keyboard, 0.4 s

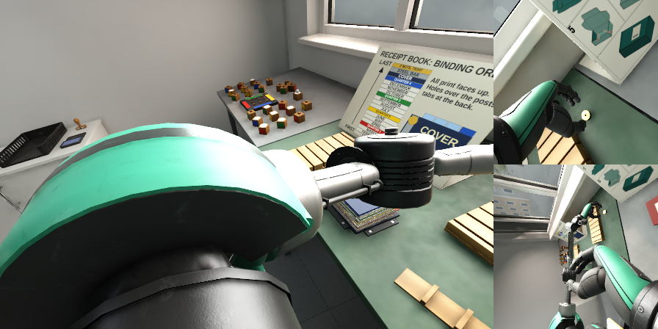R 361 113 -102, -55 -25 80, 56 60 57, 19, tips 15 30 124, 24 64 125, 6 64 125, -10 40 66, -22 39 59. L 592 433 201, -1 100 2, -100 -1 2, 38, tips 15 -20 124, 24 -73 126, 6 -74 125, -10 -40 66, -22 -39 59. Base. Head 73 34. Camera 1250, -11 60 80, 98 18 0

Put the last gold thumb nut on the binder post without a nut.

R> x1 L> d3 f14 s3 x1
